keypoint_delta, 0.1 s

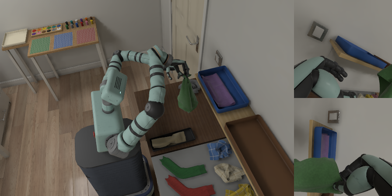R 122 925 916, 42 72 -55, 83 -6 55, 0, tips 14 32 105, 18 43 106, 4 39 105. L 78 1122 1100, 22 23 -95, -97 1 -22, 34, tips 12 -16 104, 18 -62 105, 4 -63 105. Base. Camera 2262, -7 76 64, 100 9 0

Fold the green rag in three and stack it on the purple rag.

R495499499509495499507498503t501522490i499485493m501492495 L498507499497493497505493499t500500500i500500500m500501500 B500500500
